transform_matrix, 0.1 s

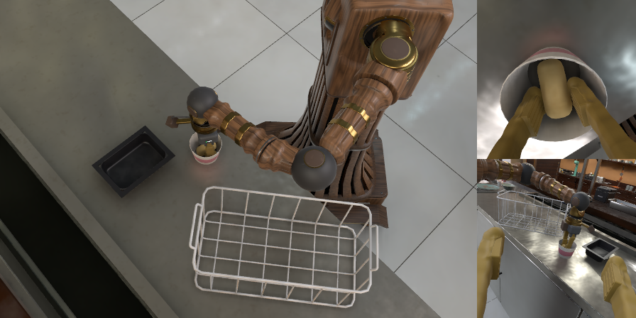R 359 -89 289, 2 100 -7, 100 -3 -8, 100. L 450 329 44, -6 -1 -100, 21 -98 0, 24. Camera 408 997 1291, -3 -45 -89, -100 -2 4
right matrix: 0.079 0.997 0.022 0.359 0.064 -0.028 0.998 -0.089 0.995 -0.078 -0.066 0.289; gripper: 0.100
left matrix: 0.976 0.212 -0.056 0.450 0.211 -0.977 -0.011 0.329 -0.057 -0.002 -0.998 0.044; gripper: 0.024

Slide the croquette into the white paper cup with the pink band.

right matrix: 0.079 0.997 0.024 0.359 0.065 -0.029 0.997 -0.089 0.995 -0.078 -0.067 0.288
left matrix: 0.976 0.212 -0.058 0.450 0.211 -0.977 -0.011 0.328 -0.059 -0.002 -0.998 0.043; gripper: 0.030
